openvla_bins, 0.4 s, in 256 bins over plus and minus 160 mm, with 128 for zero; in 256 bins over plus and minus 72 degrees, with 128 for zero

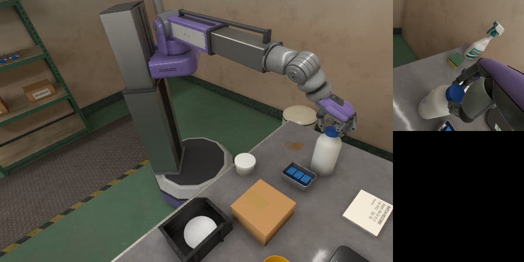R 419 -2 676, 15 77 63, 86 20 -46, 29, tips 14 23 121, 25 68 123, 6 68 123, -8 29 65, -17 31 57. Camera 650, -14 -77 -62

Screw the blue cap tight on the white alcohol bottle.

128 128 128 134 161 154 39 128 128 128 128 128 128 128 128 128 128 128 128 128 128 128
